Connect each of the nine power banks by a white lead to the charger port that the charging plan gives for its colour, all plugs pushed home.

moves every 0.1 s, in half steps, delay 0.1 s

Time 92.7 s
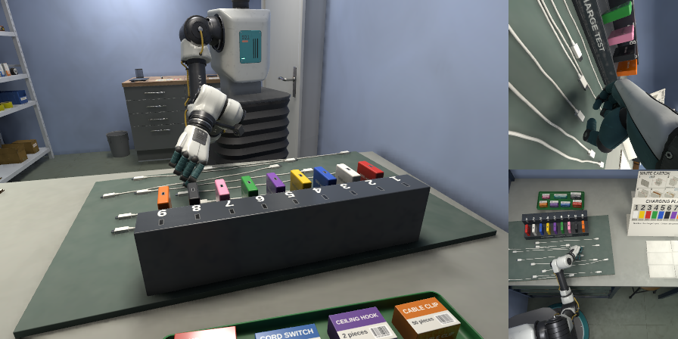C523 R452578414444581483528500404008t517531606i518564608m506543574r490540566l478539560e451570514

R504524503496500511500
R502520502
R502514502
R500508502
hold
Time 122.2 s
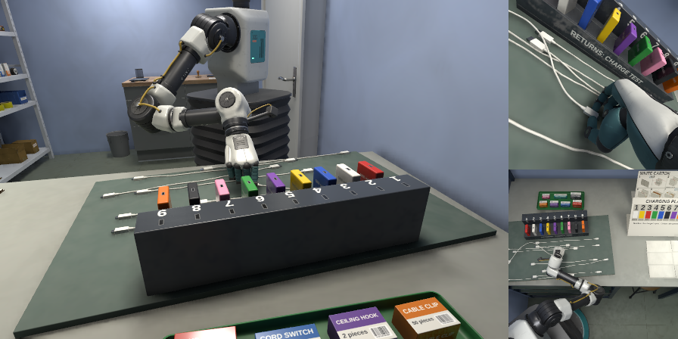C523 R493584422505600501519500402001t518535606i518557608m507545563r490542556l478541552e415548484

hold
Rt501503499i501496498
Rt499500500i500499500
Rt500498500i500502500
Rt500496500i500504500
Rt500494500i499507499m500499503r500499502l500499502
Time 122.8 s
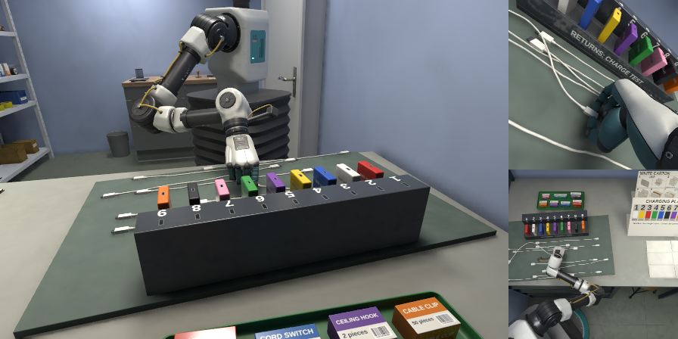C523 R493584422505600501519500402003t517533606i518559608m507545563r490542556l478541552e415548484

Rt500494500i499507499m500500506l500499504
Rt500498500i499504499m500500506r500499506l500499503
Rt500501500i500501500m500500506r500499504l501498503
Rm500499505l501498503
Rm500499504r500500502
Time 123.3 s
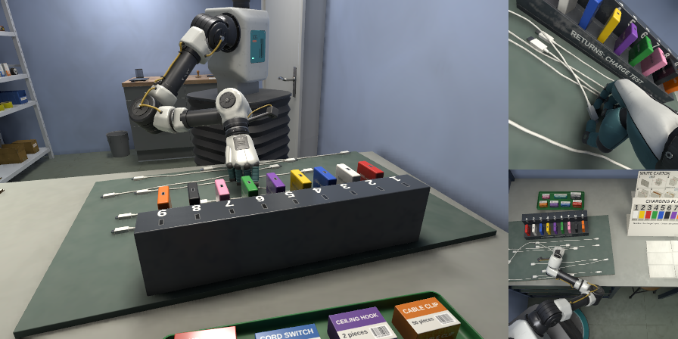C523 R493584422505600501519500402011t517529606i518565607m507544570r490540562l479539556e415548484

Rr500500502
Rr500500502l500500501
Rm500500501r500500502l500501501
R502494500r500500503l500501502
R500478498497500506500t500502499i500497499m499500500r500500501l500501501
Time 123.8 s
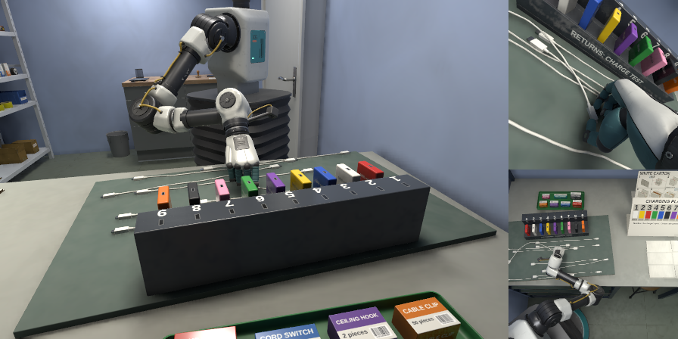C523 R493584422505600501519500402010t517529606i518565608m507543574r490540564l479538558e415548483

R501462494492498511500t500500501i500499500m499500500r500500501
R506452491488496520500t500503499i500497499m500500499
R510452490487494528500t500500501i500500501m500500501
R514458501490494533500
R516462511496496532500
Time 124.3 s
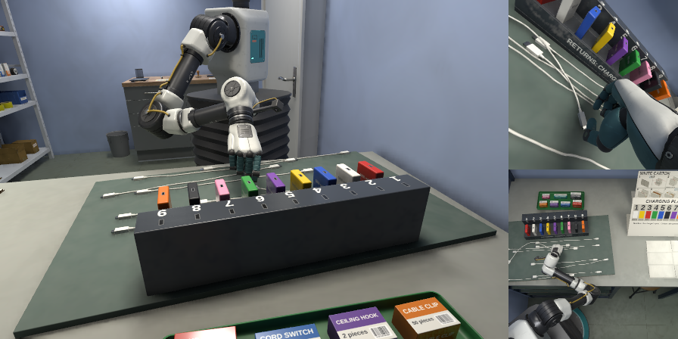C523 R493575419490599493522495403007t517531606i518563608m506543574r490540566l478539559e431558486

R515470517501496525500
R513478517503496517500
R508486512
R503492507501500504500
hold
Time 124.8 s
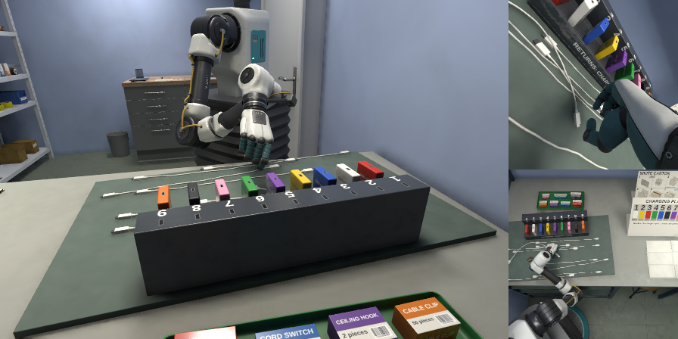C523 R496570422475597493525500403008t517530607i518564608m506543574r490540566l478539559e448565489

hold
hold
R502498502
Re491494504
R502500502e490486508
Re489480514
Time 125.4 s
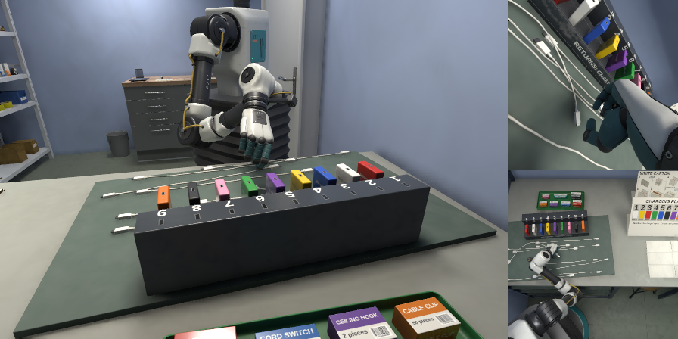C523 R495570422475597494525500403008t517530607i518564608m506543574r490540566l478539559e448564490

Re490474519
Re488470520
Re490466522
Re489462524
Re489460524
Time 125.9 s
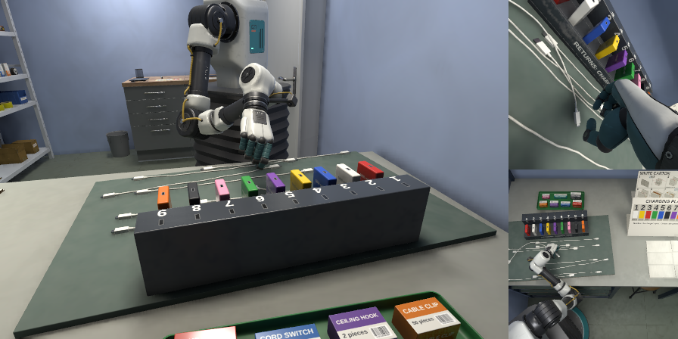C523 R495570422475597494525500403008t517530607i518564608m506543574r490540566l478539559e447557496

Re490458522
Re490460521
Re492462519
R502498502e493464515
R502498502e493470513
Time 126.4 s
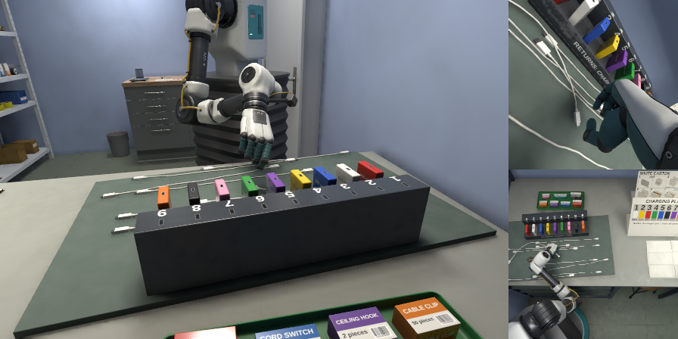C523 R495570422475597494525500403008t517530607i518564608m506543574r490540566l478539559e446548501

Re494476509
R502496500
Re496490499
hold
hold
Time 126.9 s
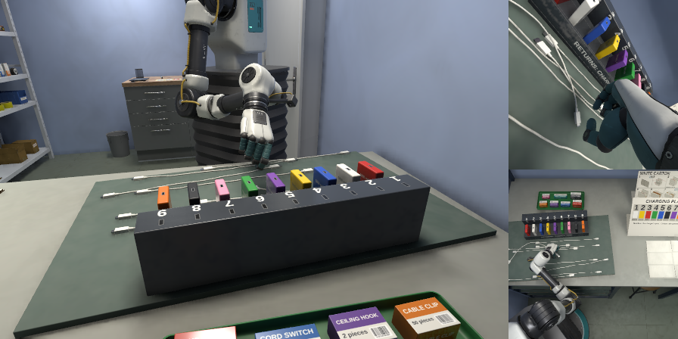C523 R495570422475597494525500403008t517530607i518564608m506543574r490540566l478539559e446544503

hold
hold
hold
R500498500500508500500
R499500496502518498500
R497502493502528498500
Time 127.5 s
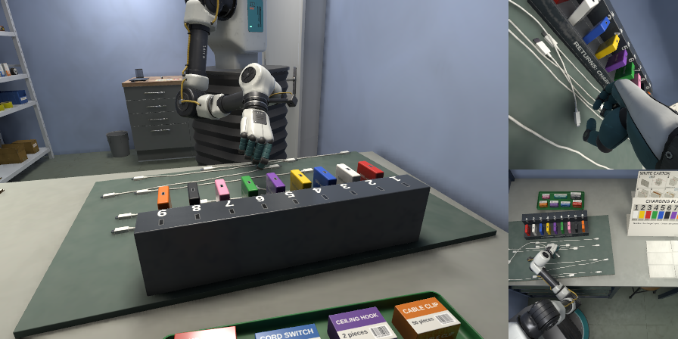C523 R495570422475597495521501402008t517530607i518564608m506543574r490540566l478539559e447544502

R498502491502536498500
R497502493504542501500
R497500493502544500500
R497498495502544500500
R499496496500546500500
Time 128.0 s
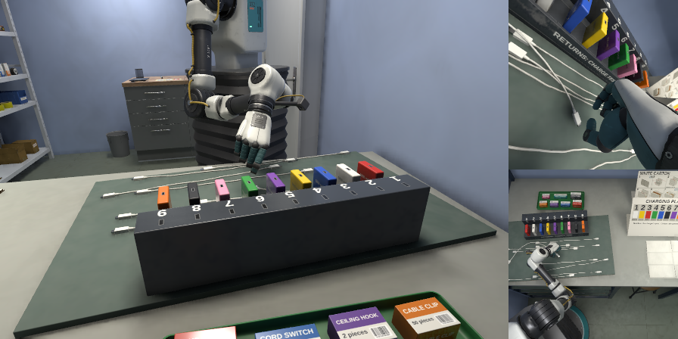C523 R494571420476597506488503401008t517530607i518564608m506543574r490540566l478539559e457544499

R500494498500546502500
R502492500498544502500
R504490503497540504500
R504490503497534504500
R504490503498526502500
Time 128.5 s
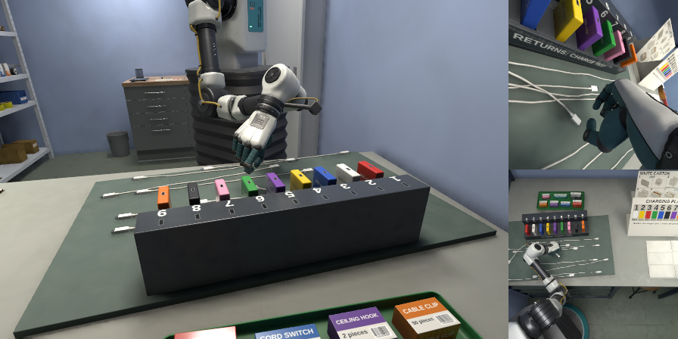C523 R494570420478597513452501412008t517530607i518564608m506543574r490540566l478539559e467542495

R502490502498518502500
R502494502498510502500
hold
hold
hold
